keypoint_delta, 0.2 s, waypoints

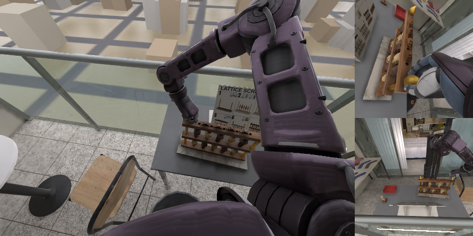R 44 436 314, -6 100 4, 76 8 -64, 19, tips 13 24 104, 20 55 105, 5 57 105, -9 36 47, -18 35 43. Base. Head -15 54. Camera 724, 0 81 58, 100 0 0

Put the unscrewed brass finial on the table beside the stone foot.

R500498500512500490489498509t499514496i499494499m500491497r500500500l501499500 B500500500
